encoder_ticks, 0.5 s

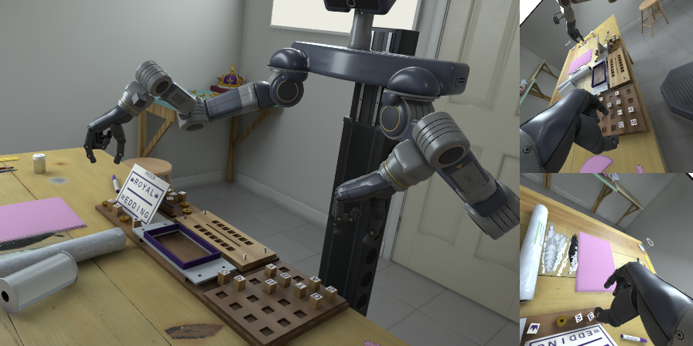R joints 37 71 -59 80 31 -94 53, 623 -284 176, 0 0 -100, 86 -51 0, 26, tips 15 18 124, 16 74 125, 7 43 74, -10 40 66, -21 39 60. L joints 74 67 -57 91 99 -103 -55, 415 331 185, 0 0 -100, -31 95 0, 27, tips 15 -17 124, 16 -74 125, 6 -44 74, -10 -40 66, -21 -39 60. Torso joints 488. Base. Camera 1062 742 530, -66 -69 -32, -74 66 10
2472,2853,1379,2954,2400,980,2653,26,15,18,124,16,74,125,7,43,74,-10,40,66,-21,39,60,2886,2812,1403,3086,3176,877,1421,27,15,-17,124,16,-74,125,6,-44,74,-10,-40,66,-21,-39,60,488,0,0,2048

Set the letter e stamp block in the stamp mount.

2461,2818,1351,2957,2307,877,2857,14,15,26,124,15,65,124,6,44,75,-11,40,67,-21,39,60,2886,2812,1403,3086,3176,877,1421,12,15,-25,124,15,-67,125,6,-43,74,-10,-40,65,-20,-39,60,488,0,0,2048
